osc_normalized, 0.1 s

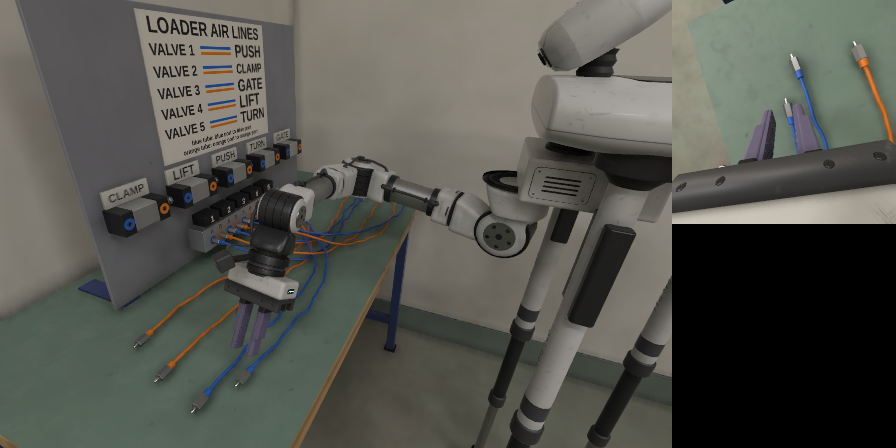R 603 425 74, 5 49 -87, 99 -10 -1, 22. Base. Camera 304 758 503, 36 -82 -44, -91 -41 2

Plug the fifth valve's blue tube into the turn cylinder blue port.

[0.008, 0.005, -0.046, 0.000, -0.001, 0.016, 0.59, 0.000, 0.000, 0.000]
